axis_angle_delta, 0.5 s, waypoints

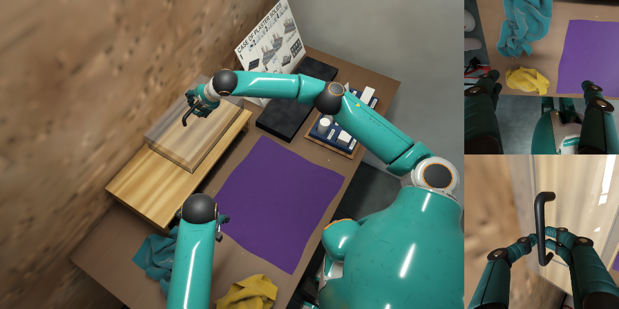R 748 -184 283, 58 1 -81, -81 0 -58, 8, tips 0 -13 145, 12 12 146, -12 11 147. L 432 170 297, 0 0 -100, 1 -100 0, 126, tips 0 75 145, 12 -74 147, -12 -74 147. Base. Camera 239 311 1121, 30 -41 -86, -84 -54 -4

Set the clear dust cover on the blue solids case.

right position: -18.3 -4.5 0.5; rotation: -0.30 -0.90 -0.32 0.1; gripper: 0.0; thumb: 0.0 2.3 -1.2; index: 0.0 -2.0 -0.9; middle: 0.0 -2.1 -1.0
left position: -0.1 0.0 0.0
base: 0.0 0.0 0.0
